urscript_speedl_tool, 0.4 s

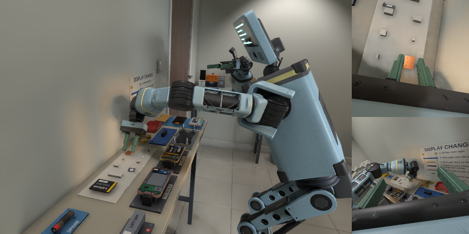R 220 91 1216, -88 7 -46, -45 11 88, 110. L -192 435 883, -15 82 -55, -97 0 25, 29. Base. Camera 459, 1 30 95, 100 -4 0

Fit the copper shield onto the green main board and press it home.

speedl(in_tool([0.000, 0.000, 0.000, 0.00, 0.00, 0.00]), a=5) # right
rq_move(0) # right
speedl(in_tool([-0.003, 0.000, 0.004, 0.00, 0.00, 0.00]), a=5) # left
rq_move(188) # left
set_base([0.000, 0.000, 0.000])
